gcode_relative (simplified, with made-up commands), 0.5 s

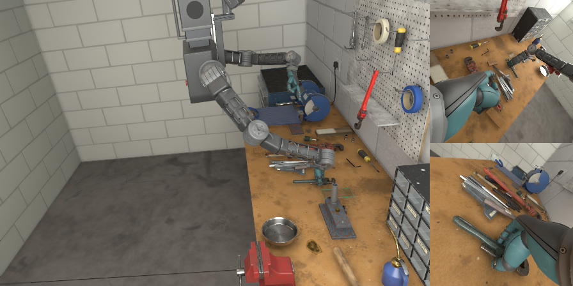R 510 -390 16, 1 -2 -100, 19 98 -1, 34, tips 15 16 125, 21 65 126, 4 65 126, -12 67 122. L 452 27 361, -79 -33 -51, -60 54 59, 0, tips 25 -84 87, 27 -144 97, 5 -40 64, -10 -37 59. Camera -39 -1742 1061, 3 88 -48, 99 -9 -11

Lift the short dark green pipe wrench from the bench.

T1 G91 G1 X-0.1 Y-0.1 Z0.0 A0.0 B0.0 C0.0 S14.9
T1 M100 (thumb) 3.1 32.3 -9.2
T1 M100 (index) -1.0 -12.8 -6.0
T1 M100 (middle) -0.1 -9.9 -3.2
T1 M100 (ring) 0.0 -5.5 -0.2
T2 G91 G1 X0.0 Y-0.1 Z0.0
